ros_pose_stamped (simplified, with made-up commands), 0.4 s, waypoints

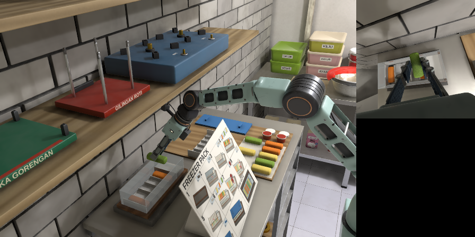R 751 52 162, 54 12 -83, 8 -99 -9, 30. Base. Camera 168 881 825, 45 -77 -46, -87 -48 -5
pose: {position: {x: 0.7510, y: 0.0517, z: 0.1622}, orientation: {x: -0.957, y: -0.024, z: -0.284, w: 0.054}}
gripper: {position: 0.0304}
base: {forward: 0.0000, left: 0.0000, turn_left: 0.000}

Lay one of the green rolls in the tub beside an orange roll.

pose: {position: {x: 0.7414, y: 0.1449, z: 0.1590}, orientation: {x: -0.964, y: 0.000, z: -0.265, w: 0.031}}
gripper: {position: 0.0008}
base: {forward: 0.0000, left: 0.0001, turn_left: 0.000}
